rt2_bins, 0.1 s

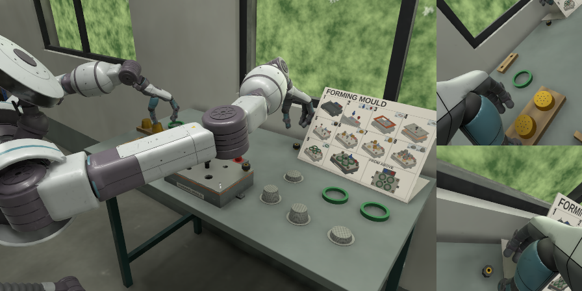R 1059 -177 988, -1 0 -100, 92 -40 -1, 42, tips 21 27 153, 34 89 155, 9 89 155. L 731 300 957, 0 -1 -100, -97 24 -1, 60, tips 21 -18 153, 34 -98 154, 9 -98 154. Base. Camera 37 -964 1511, 56 70 -44, 78 -63 -3

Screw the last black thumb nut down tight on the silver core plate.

0 130 129 119 128 128 128 166 128 128 128 128 128 128 128 128 128 128 128 128 128 128 128 126 128 128 128 128 128 128 128 128 128 128 128 128
